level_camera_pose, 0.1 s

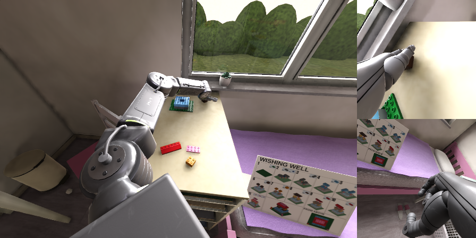R 570 413 -257, 0 100 0, 73 0 68, 22, tips 14 15 90, 13 63 92, 5 37 62, -8 34 55, -18 33 50. L 167 476 677, -9 99 5, -39 1 -92, 26, tips 46 -87 63, 22 -121 81, 3 -131 83, -14 -121 82, -33 -103 72. Base. Head 55 41. Camera 1300, 0 66 75, 100 0 0
R642603186500600500573500568022t500500500i500500500m500500500r500500500l500500500 L542619419491599505461501408026t500500500i500500500m500500500r500500500l500500500 B500500500 E500500

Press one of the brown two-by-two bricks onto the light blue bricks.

R643603186500600500573500568022m500500499r500500499 L541619410491599504461500408024i501500500m501503503
